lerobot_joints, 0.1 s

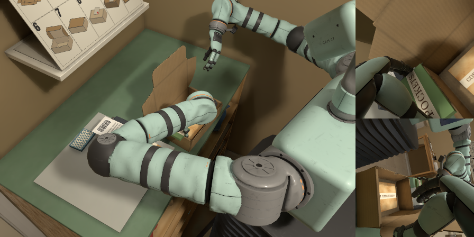R joints 59 47 -35 72 -102 115 31, 509 -170 999, 16 42 -89, -73 66 18, 57, tips 13 5 104, 18 74 105, 3 74 105. L joints 78 47 -84 129 76 -114 148, 414 96 936, 1 1 -100, -99 -17 -1, 81, tips 13 15 101, 18 -93 102, 4 -93 104. Torso joints 277. Base. Camera 5 512 1695, 43 -46 -77, -70 -71 3
{"right_j1.pos": 58.6, "right_j2.pos": 46.5, "right_j3.pos": -35.4, "right_j4.pos": 72.5, "right_j5.pos": -101.9, "right_j6.pos": 115.2, "right_j7.pos": 31.3, "right_grip.pos": 71, "right_thumb_x.pos": 12.7, "right_thumb_y.pos": 4.5, "right_thumb_z.pos": 104.3, "right_index_x.pos": 17.6, "right_index_y.pos": 74.4, "right_index_z.pos": 105.1, "right_middle_x.pos": 3.3, "right_middle_y.pos": 74.3, "right_middle_z.pos": 105.3, "left_j1.pos": 77.9, "left_j2.pos": 47.3, "left_j3.pos": -83.8, "left_j4.pos": 128.7, "left_j5.pos": 76.4, "left_j6.pos": -114.2, "left_j7.pos": 147.9, "left_grip.pos": 100, "left_thumb_x.pos": 13.2, "left_thumb_y.pos": 14.8, "left_thumb_z.pos": 101.1, "left_index_x.pos": 17.8, "left_index_y.pos": -93.2, "left_index_z.pos": 102.5, "left_middle_x.pos": 3.5, "left_middle_y.pos": -93.0, "left_middle_z.pos": 104.1, "t1.pos": 277.4, "forward.pos": 0.0, "left.pos": 0.0, "turn_left.pos": 0.0}

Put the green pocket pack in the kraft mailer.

{"right_j1.pos": 58.5, "right_j2.pos": 46.5, "right_j3.pos": -35.3, "right_j4.pos": 72.6, "right_j5.pos": -101.9, "right_j6.pos": 115.2, "right_j7.pos": 31.4, "right_grip.pos": 71, "right_thumb_x.pos": 12.8, "right_thumb_y.pos": 4.5, "right_thumb_z.pos": 104.3, "right_index_x.pos": 17.5, "right_index_y.pos": 74.6, "right_index_z.pos": 105.3, "right_middle_x.pos": 3.3, "right_middle_y.pos": 74.1, "right_middle_z.pos": 105.4, "left_j1.pos": 80.6, "left_j2.pos": 37.3, "left_j3.pos": -83.8, "left_j4.pos": 120.4, "left_j5.pos": 79.4, "left_j6.pos": -116.5, "left_j7.pos": 150.4, "left_grip.pos": 100, "left_thumb_x.pos": 13.2, "left_thumb_y.pos": 0.8, "left_thumb_z.pos": 104.1, "left_index_x.pos": 17.6, "left_index_y.pos": -82.0, "left_index_z.pos": 105.9, "left_middle_x.pos": 3.5, "left_middle_y.pos": -86.0, "left_middle_z.pos": 105.1, "t1.pos": 277.5, "forward.pos": 0.0, "left.pos": 0.0, "turn_left.pos": 0.0}
